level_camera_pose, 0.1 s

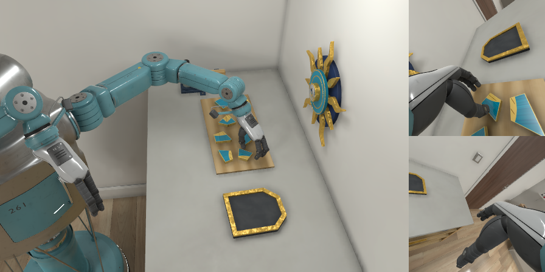R -278 647 490, 0 100 0, 71 0 -71, 96, tips 15 -12 123, 21 106 124, 4 106 125. L 137 916 861, 0 100 0, -72 0 69, 47, tips 15 -17 124, 24 -79 125, 6 -79 125. Camera 966, -1 70 71, 100 2 0
R431662372500600500571500429096t500500500i500500500m500500500 L534729465500600500428500569047t500500500i500500500m500500500

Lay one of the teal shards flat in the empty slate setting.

L533729466500600500452500588050t500503500i500501500
